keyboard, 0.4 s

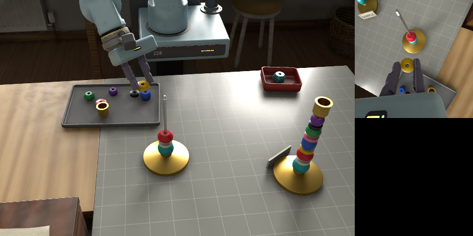R -89 480 645, 39 79 -47, -77 1 -63, 28. Camera 656, 0 67 74, 100 0 0

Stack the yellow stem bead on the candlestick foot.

> d32 r42 s44 e5 x28
